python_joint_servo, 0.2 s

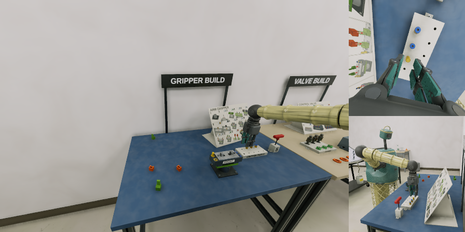R joints 133 52 33 84 -62 -74 -84, 796 -527 75, 0 0 -100, -99 -17 0, 27. Torso joints 524. Base. Camera 143 -4 559, 92 -3 -39, -3 -100 0
arm.servo_j([2.315, 0.903, 0.573, 1.470, -1.086, -1.284, -1.469])
arm.gripper.move(0.027)
torso.move(0.524)
base.move(0.000, 0.000, 0.000)

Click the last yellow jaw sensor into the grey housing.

arm.servo_j([2.291, 0.911, 0.579, 1.477, -1.101, -1.264, -1.463])
